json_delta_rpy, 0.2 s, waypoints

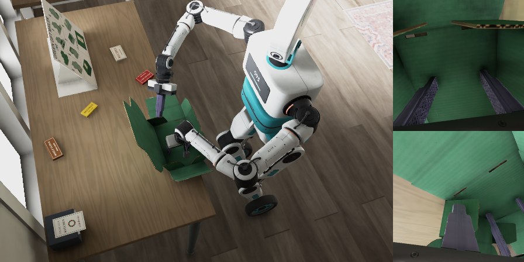R 518 -139 54, 29 58 -76, -67 69 27, 0. L 476 27 17, 1 -24 -97, 100 2 0, 79. Base. Camera 754 818 1514, -22 -48 -85, -94 33 6

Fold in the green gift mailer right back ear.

{"right": {"position": {"x": 1.0, "y": -0.3, "z": -0.6}, "rotation": {"roll": 0.1, "pitch": 0.1, "yaw": 0.1}}, "left": {"position": {"x": -0.7, "y": 1.3, "z": -9.0}, "rotation": {"roll": 0.1, "pitch": -0.1, "yaw": 0.3}}, "base": {"forward": 0.0, "left": -0.1, "turn_left": 0.0}}
